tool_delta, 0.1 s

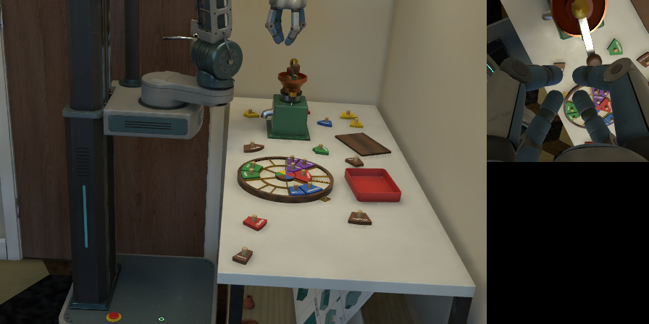R 155 453 2008, 0 100 0, 44 0 -90, 23, tips 0 -21 158, 21 0 157, 0 21 157, -21 0 157. Base. Camera 783, 2 40 92, 100 -6 0

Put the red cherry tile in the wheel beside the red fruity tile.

R500494503500500500499i500500500m500500500r501500500
